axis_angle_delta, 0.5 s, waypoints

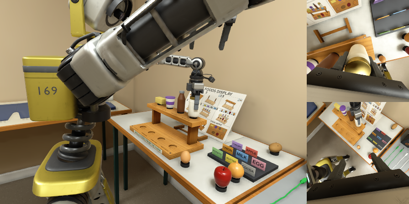R 363 -51 498, 13 48 -87, 97 -26 0, 76. L 492 275 222, 0 0 -100, -17 -99 0, 57. Base. Camera 88 -593 462, 21 95 -24, 98 -21 3

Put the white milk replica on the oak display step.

right position: 0.0 0.0 0.0
left position: 0.0 0.0 -0.3; rotation: 0.48 -0.88 0.01 0.1; gripper: 7.4
base: 0.0 0.0 0.0
